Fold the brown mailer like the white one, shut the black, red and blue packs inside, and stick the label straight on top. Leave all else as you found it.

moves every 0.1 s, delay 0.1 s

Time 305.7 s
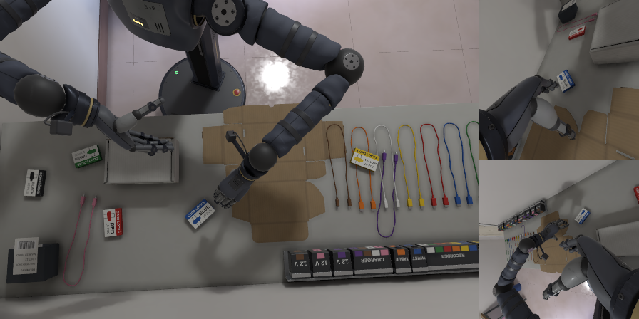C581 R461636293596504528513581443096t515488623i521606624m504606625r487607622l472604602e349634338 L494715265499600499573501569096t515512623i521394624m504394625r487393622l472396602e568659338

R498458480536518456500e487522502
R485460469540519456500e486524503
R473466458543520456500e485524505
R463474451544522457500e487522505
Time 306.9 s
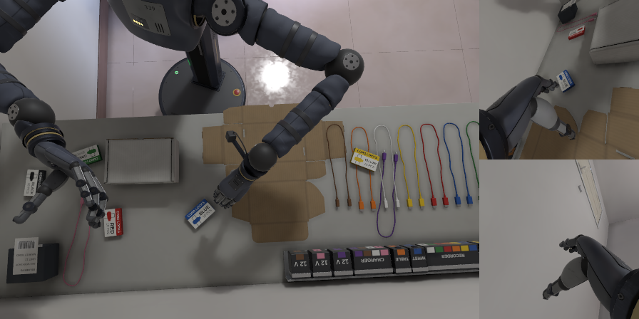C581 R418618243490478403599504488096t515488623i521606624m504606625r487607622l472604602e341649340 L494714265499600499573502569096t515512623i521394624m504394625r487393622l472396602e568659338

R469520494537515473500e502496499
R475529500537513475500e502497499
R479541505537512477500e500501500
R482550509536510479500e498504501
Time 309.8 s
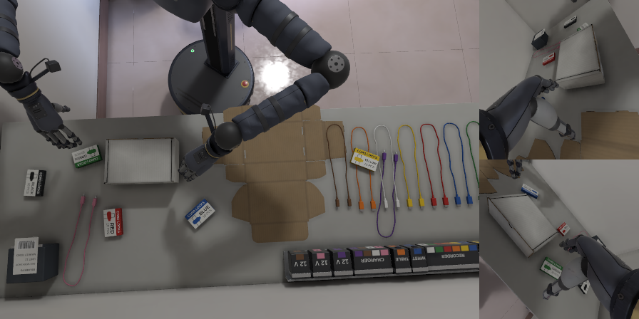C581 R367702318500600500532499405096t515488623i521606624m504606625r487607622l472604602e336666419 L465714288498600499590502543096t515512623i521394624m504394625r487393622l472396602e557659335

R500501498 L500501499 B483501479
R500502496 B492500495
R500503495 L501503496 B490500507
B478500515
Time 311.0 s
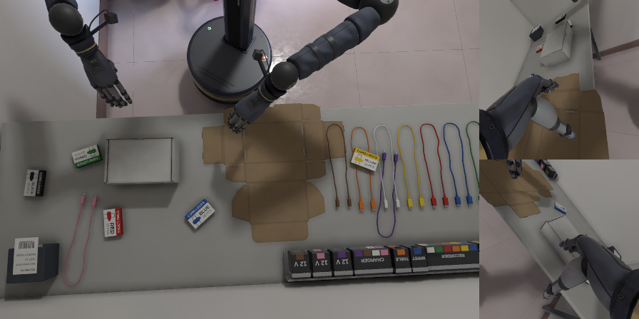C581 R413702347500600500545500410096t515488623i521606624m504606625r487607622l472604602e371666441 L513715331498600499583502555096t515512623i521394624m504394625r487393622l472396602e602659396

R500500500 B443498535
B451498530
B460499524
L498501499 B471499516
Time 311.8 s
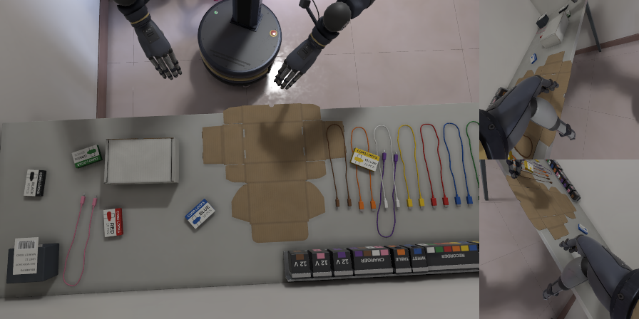C581 R443702366500600499556499417096t515488623i521606624m504606625r487607622l472604602e387666450 L544714363498600498575502566096t515512623i521394624m504394625r487393622l472396602e621659432

B533501529
R502501498 L502502498 B543501538
B552502546
B559502552
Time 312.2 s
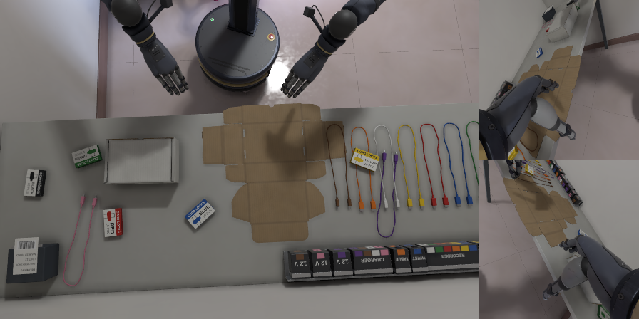C581 R451702346500600500563499422096t515488623i521606624m504606625r487607622l472604602e388666422 L553714353499600498569502572096t515512623i521394624m504394625r487393622l472396602e624659429

B564503557
B566503559
L501500500 B566504560
B564503557
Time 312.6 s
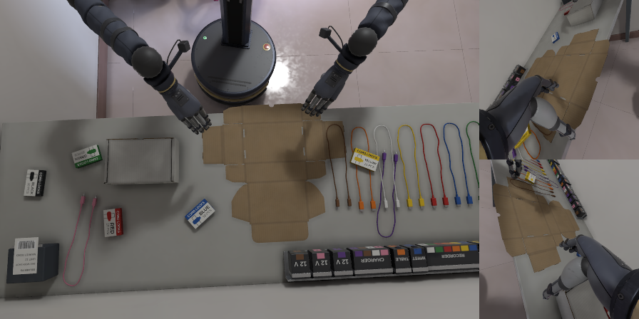C581 R471702313501600500575500434096t515488623i521606624m504606625r487607622l472604602e397666376 L570715337499600498556502583096t515512623i521394624m504394625r487393622l472396602e627659424

B560503553
B553502546
B544502540
B534501530
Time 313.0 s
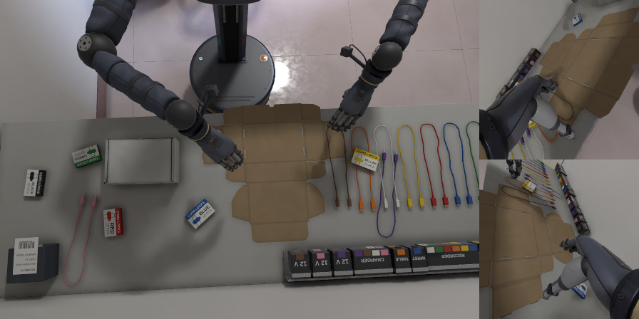C581 R494703287500600500584500446096t515488623i521606624m504606625r487607622l472604602e410666341 L588715325499600498543502590096t515512623i521394624m504394625r487393622l472396602e631659421

B523501520
B511501509
R497498502 L498499501
hold
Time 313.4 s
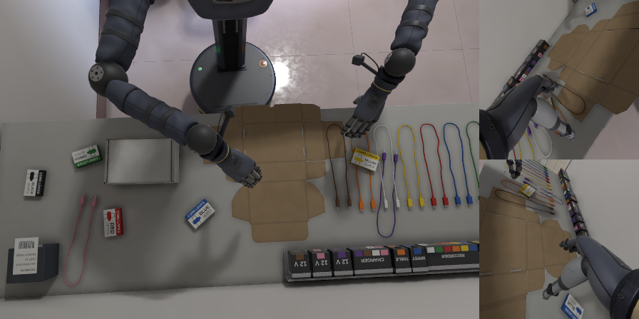C581 R503703279500600500587500451096t515488623i521606624m504606625r487607622l472604602e414666332 L595715322499600498538502593096t515512623i521394624m504394625r487393622l472396602e632659420

hold
L500500500
hold
hold
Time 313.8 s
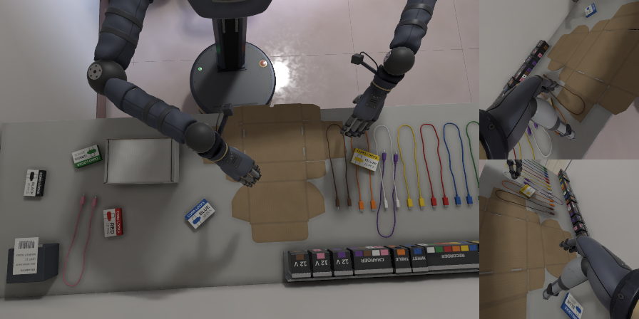C581 R502702280500600500587500451096t515488623i521606624m504606625r487607622l472604602e414666332 L595715323499600498538502592096t515512623i521394624m504394625r487393622l472396602e632659420

hold
B500500500
Li499500500m500504500
Li498500500m500524497r500516501l500505502
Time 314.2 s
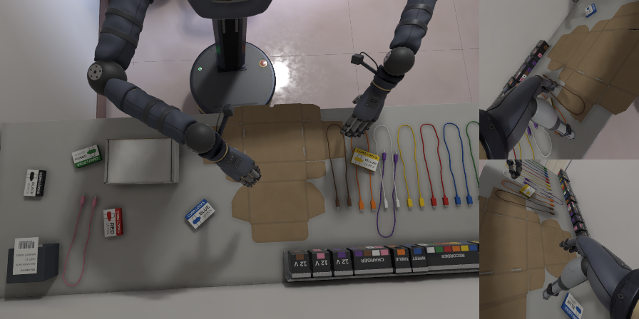C581 R502702280500600500587500451096t515488623i521606624m504606625r487607622l472604602e414666332 L594714323499600498538502592096t515512623i521394624m504394625r487393622l472396602e632659420

Li496500500m501551480r500543492l502529507
Li495500500m502555456r502562465l506558491
Lm502535456r503549448l507559463
Lm501513473l505534455
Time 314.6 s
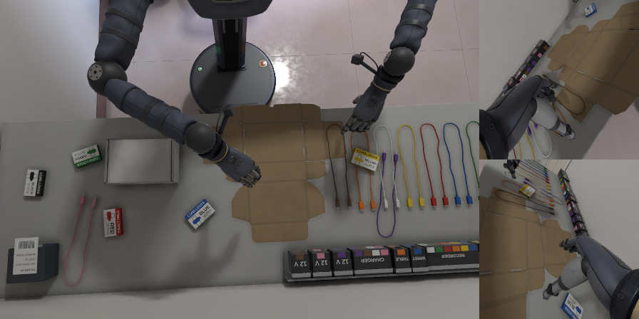C581 R502702280500600500587500451096t515488623i521606624m504606625r487607622l472604602e414666332 L594715323499600498538502592074t515512623i516395624m505451594r488449602l475442604e632659420

Lr501504479l501508466
Lm500501495l500500489
Lr500499495l501500495
Ri499500500m500496500
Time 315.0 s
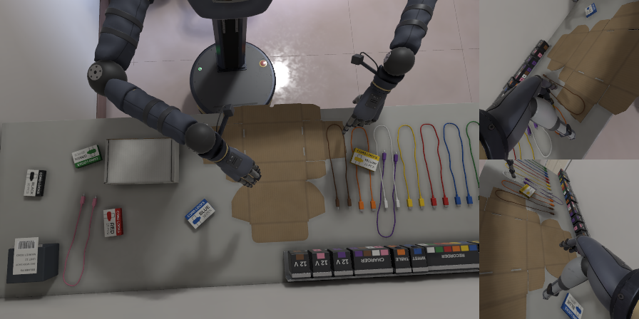C581 R502702280500600500587500451096t515488623i521606624m504606625r487607622l472604602e414666332 L595715323499600498538502592071t515512623i515396624m506457576r490460569l479462562e632659420

Ri498500500m500476497r500484501l500495502 Lr500500498l500500499
Ri496500500m501449480r500456492l502471507 Ll500499499
Ri495500500m502445456r502438465l506442491
Rm502465456r503452448l507441463
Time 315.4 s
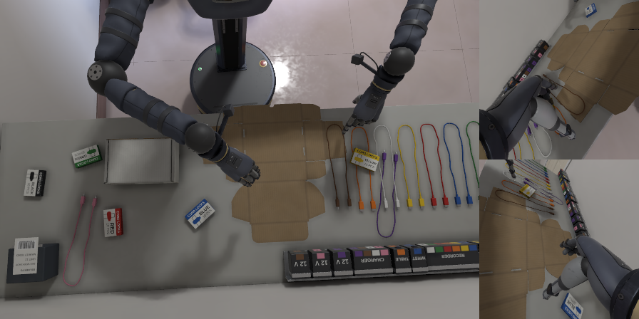C581 R502702280500600500587500451078t515488623i517606624m505556605r488562612l474573608e414666332 L595715323499600498538502592071t515512623i515396624m506456574r490460567l479461560e632659420

Rm501487473r503478457l505466455
Rl501493468
Rm500499495r500500495l500501489
Rt500502501i500498501r500500496l500501494 Lt500498501i500502501
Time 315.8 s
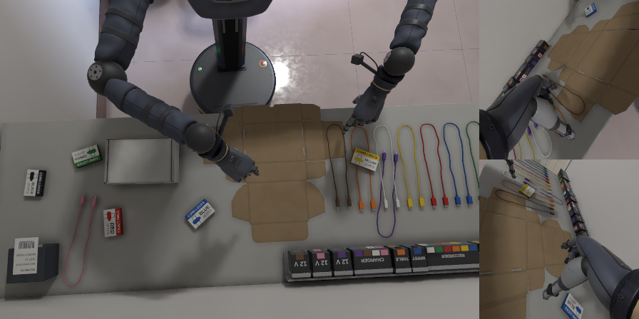C581 R502702280500600500587500451071t515488623i515604624m506543578r490540570l479539563e414666332 L595715323499600498538502592071t515512623i515396624m506456574r490460567l479461559e632659420

R500504500t500510501i500489501 L500503500t500489501i500511501
R500510500t500512501i500488501 L500507500t500488501i500512501
R501514500t500513501i500488497 L501510500t500487501i500512497
R501514500i500490489 L501510500i500510489
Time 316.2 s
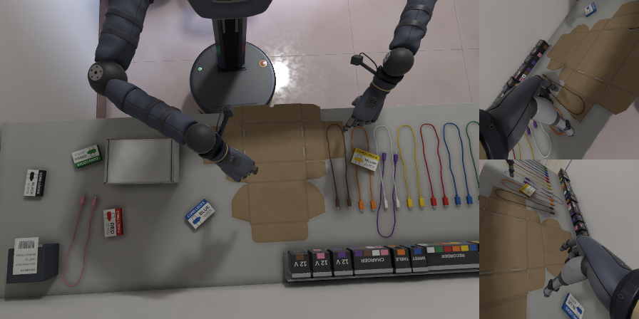C581 R502705280500600500587500451053t515499625i515590625m506544574r490540566l478540559e414668332 L595717323499600498538502592053t515501625i515410625m506456574r490460567l479461559e632659420

R501514500i500495493 L501510500i501512482
R501513500t500501497i500497492 L500510500t500499497i501510485
R501514500t500505494 L500510500t500495493i501510492
R501514499t500504493 L500509500t500490486i501511498
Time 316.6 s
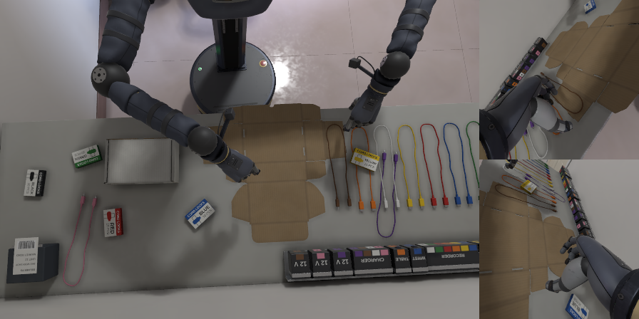C581 R503711280500600500587500451045t515504624i515584616m506544574r490540566l478540559e414671333 L595721323499600498538502592041t515496624i516423608m506456574r490460567l479461559e632660419

R501514499t499504493 L501510500t500489483i501511500
R501513500t500503494i500499500 L501510501t501490487i501505500
R500514501t500505501i500495500m500500499r500501499 L500510501t501491494i500503500
R500513500t500501497i499500500m501500500 L500509500t501489498
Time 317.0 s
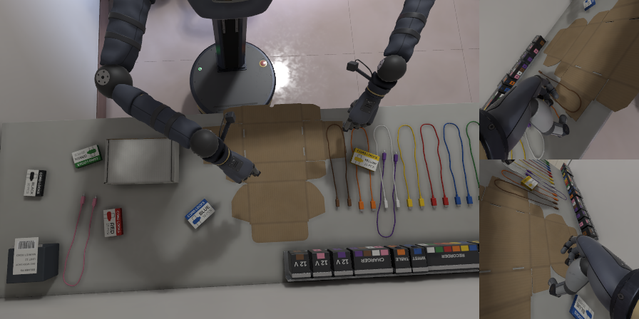C581 R503717279500600500587500451037t515511616i515582614m506544574r490540566l478540559e415674333 L595726323499600498538502592021t516481607i518433607m506457574r490460567l479461559e632661419

R500513499m501500500 L500509499t500496500i500504499m500500499r500499499
R501514499m500500501 L501510500t500503500i500501500m501500500
R501514500500499500500i500501500m499500500r500500501 L501510500t501498500m500500501
R501513500 L501510501m500500501
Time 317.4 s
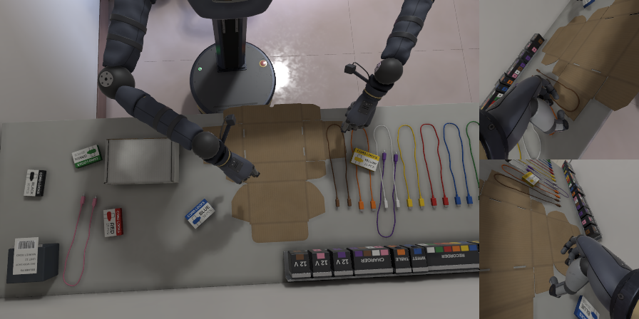C581 R503723279500600500587500451038t515511614i515583614m507544575r490541565l478540559e416677334 L595729323499600498538502592017t517478606i518435607m507457574r490459566l479461559e632662418

R501513500 L500510500
R500514500 L500510500t500496500
R500513499e502503500 L501510500t500494497i501508497m500500498r500500499l500500499
R501513499 L501509500t500499500i500500501m500500499r500500501l500500501
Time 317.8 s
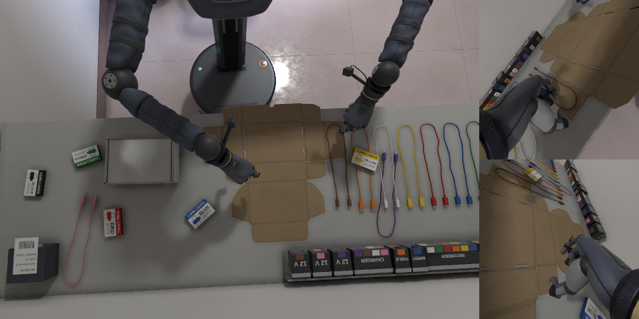C581 R504729279500600500587500452038t515511613i515583614m506544574r490541566l478540559e416679334 L596734323499600498538502592010t517471606i518436607m506457574r490459566l479461559e632664417

R501513500 L500509500500499500500t500500501i500499501l500500501
R501514500 L500510500m500500501r500500501l500500501
R501514500 L501510500
R501513500 L501509500
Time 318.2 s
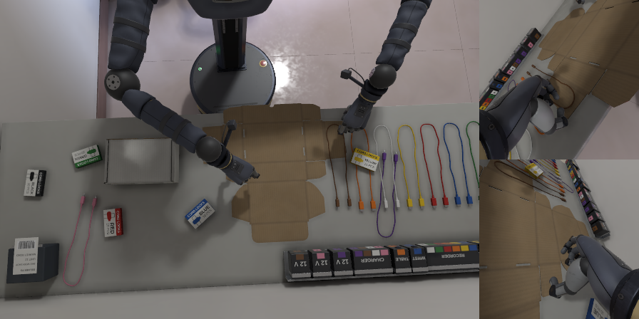C581 R504735279500600500587500452038t515511613i515583614m506544574r490541566l478540559e418682335 L596738323499600498537502593010t517471607i518435608m506457574r490459566l479461560e632665417

R500509500 L500506501
L500503501
hold
hold
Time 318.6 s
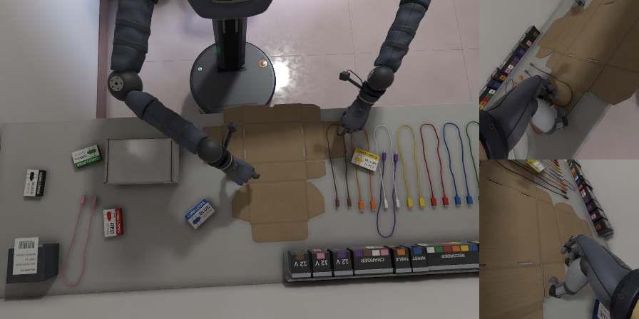C581 R504737279500600500587500452038t515511613i515583614m506544574r490541566l478540559e418683335 L596740323499600498537502593010t517471607i518435608m506457574r490459566l479461560e631666416

R500502502t500499502i500503504 L499502500t500497500i500503500
R500505504t500494508i500508511 L499504500t500497499i500502499r500500499l500500499
R499507505t500483510i501516510 L498505501i500502500
R499506504t500486508i501513506 L498505501t500498499i500502499
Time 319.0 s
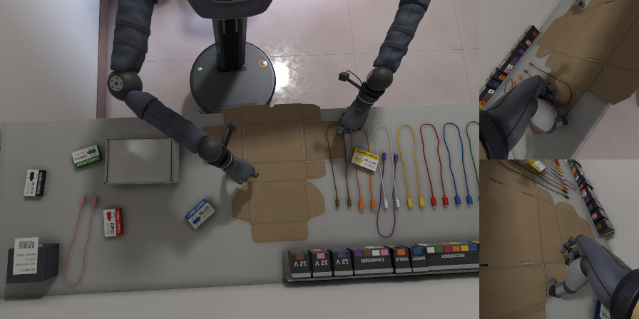C581 R504739280500600500587500451050t515503621i515593624m506544574r490541566l478540559e417684336 L596742323499600498537502593006t517469606i518437608m506457574r490460566l478461559e631666416

R500503503t502490503i500508501 L498505501t500499500i500501500
Rt501497501i500502500 L499505501t500500499i500502499
Rt500498500 L499506502t500501500i500500501
L499506502
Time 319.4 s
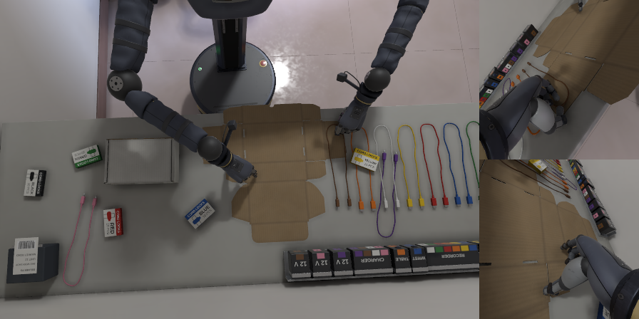C581 R504740281500600500587500452064t516493624i515601625m506544574r490541566l478540559e417684336 L595744323499600498537502593005t517468606i518439607m506457574r490460566l478461559e631667416

Lt500500501
hold
Li500500499
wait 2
R500501500
L500500500
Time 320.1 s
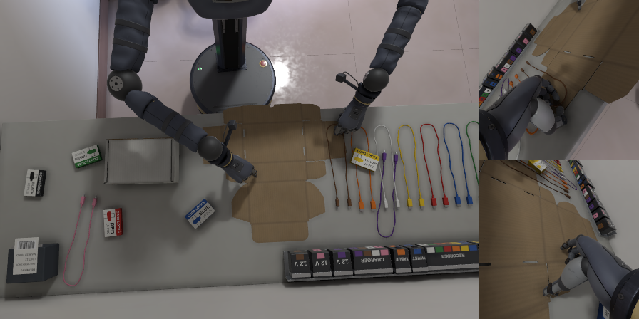C581 R504740281500600500587500452065t515493624i515601625m506544574r490541566l478540559e417684336 L595745324499600498537502593005t517468607i518438607m506457574r490460566l478461559e631667416

L500501500
hold
hold
Lt500496500i500504501
Lt500495500
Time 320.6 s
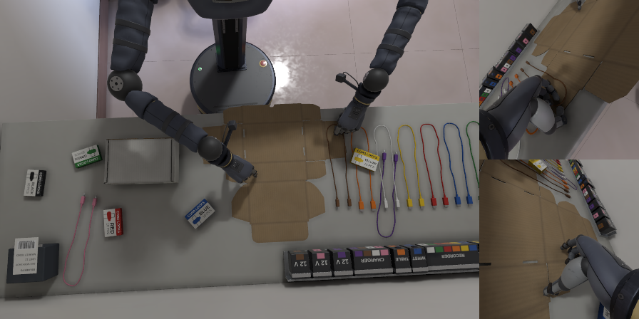C581 R504740281500600500587500452065t515493624i515601625m506544574r490541566l478540559e417684336 L595745324499600498537502593005t517468607i518438607m506457574r490460566l478461559e631667416

Li500505500
R500501500 Li501506500
Li501506500
Lt500499500i501505500
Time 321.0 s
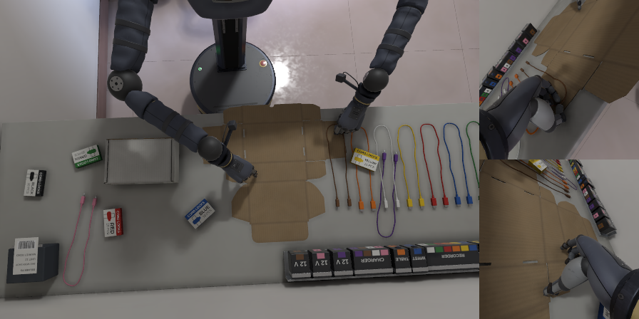C581 R504740281500600500587500452065t515493624i515601625m506544574r490541566l478540559e417684336 L595745324499600498537502593000t517463607i519444608m506457574r490460566l478461559e631667416

Lt500498500i500504499
Lt500497500i501505498
Lt500496500i501505498
Lt500495499
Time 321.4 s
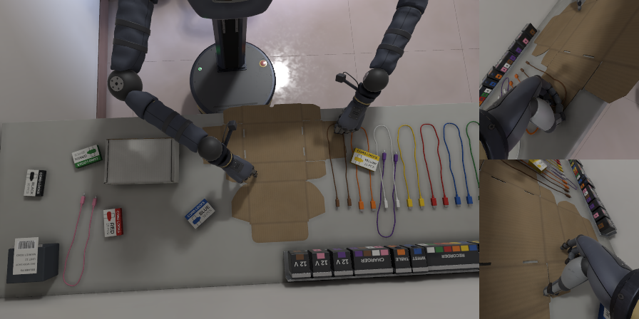C581 R504740281500600500587500452065t515493624i515601625m506544574r490541566l478540559e417684336 L595745324499600498537502593000t518461607i519448609m506457574r490460566l478461559e631667416

L500501500t500499499i500501499
Lt500497497i500504497m500500499
Lt500495497i500505497m500500497r500500497l501500497
R500501500 Li501505497
Lm500500497r500500497
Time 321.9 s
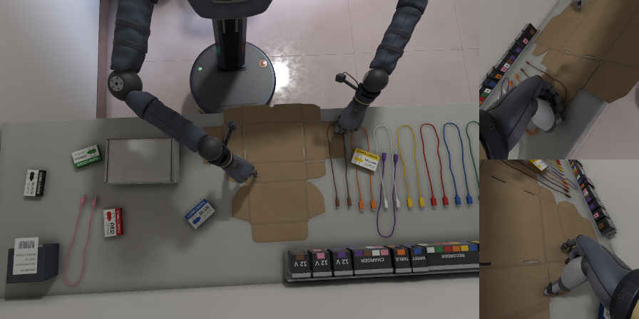C581 R504741281500600500587500452065t515493624i515601625m506544574r490541566l478540559e417684336 L595745324499600498537502593000t518461607i519448608m507457571r490460563l479461557e631668416

Lm500500497r500500497l500500498
L500500500m500500497l500500498
L499498500m500500497r500500497l500500498
L499495500m500500497l500499498
